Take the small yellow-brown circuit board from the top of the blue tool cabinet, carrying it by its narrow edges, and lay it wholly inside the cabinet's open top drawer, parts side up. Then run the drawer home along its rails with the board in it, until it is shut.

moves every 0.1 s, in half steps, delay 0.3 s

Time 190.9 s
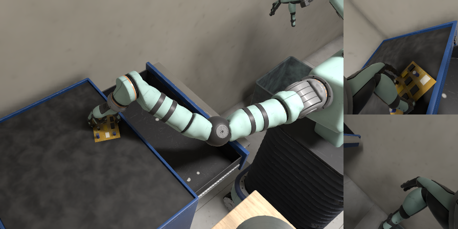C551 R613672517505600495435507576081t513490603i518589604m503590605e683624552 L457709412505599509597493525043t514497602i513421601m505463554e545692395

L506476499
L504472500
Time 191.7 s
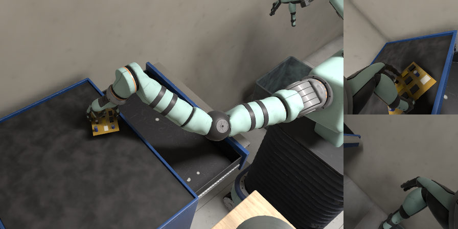C551 R614672517505600495435507576081t513490603i518589604m503590605e683624552 L457701411504599509597493525042t514495602i513419601m505462553e544686397

hold
L519496506500494502500
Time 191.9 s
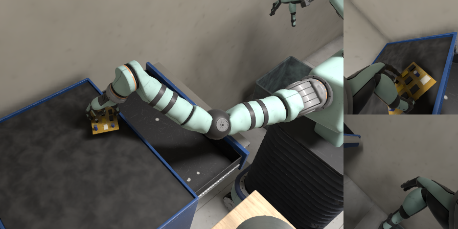C551 R614672517505600495435507576081t513490603i518589604m503590605e683624552 L457700411504599509597493525042t514495602i513419601m505462553e544686398

L538496517498488502500
L555496527498482502500
L568496535500476504500
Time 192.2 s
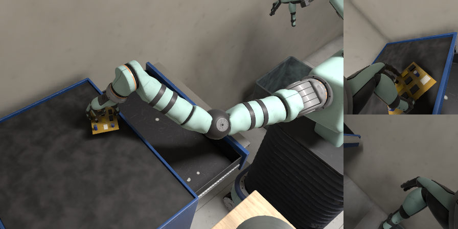C551 R614672517505600495435507576081t513490603i518589604m503590605e683624552 L458700412504600509596494525042t514495602i513419601m505462553e544687396

L578496538500474504500
L582496538500472502500
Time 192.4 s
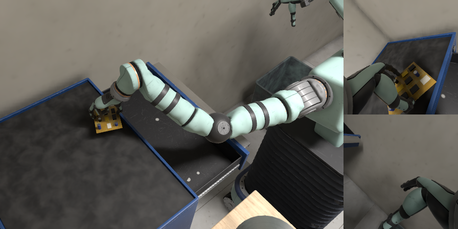C551 R614672517505600495435507576081t513490603i518589604m503590605e683624552 L462700414503600508595495531042t513495602i513419601m505462553e546689392

L582496540500472500500
L580502540500472500500
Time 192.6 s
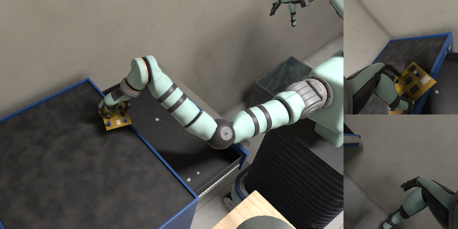C551 R614672517505600495435507576081t513490603i518589604m503590605e683624552 L469700418499600508592497540042t513495602i513419601m505462553e548691388

L574520535498474500500e510464483
L563542530498478500500e505480489
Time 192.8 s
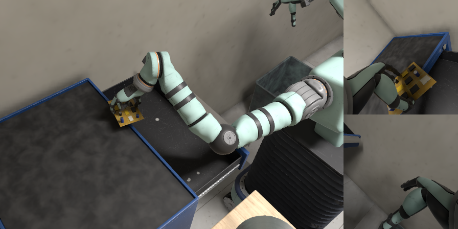C551 R614672517505600495435507576081t513490603i518589604m503590605e683624552 L478700423497600507587499549042t513495602i513419601m505462553e550688385

L540566519500486500500t497492498i501517500
L519582506
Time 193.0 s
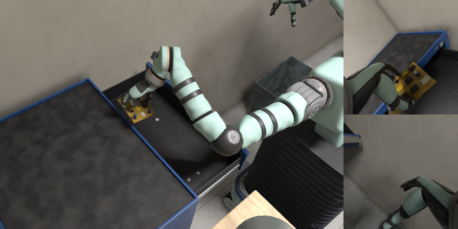C551 R614672517505600495435507576081t513490603i518589604m503590605e683624552 L486701427495600507581500558042t513495602i513419601m505462553e552685383

L508586501
L504584500e504564502
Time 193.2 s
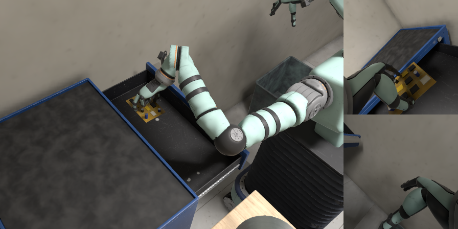C551 R614672517505600495435507576081t513490603i518589604m503590605e683624552 L492707430494600505577501564042t513495602i513419601m505462553e552685382

L504580500
L506572501
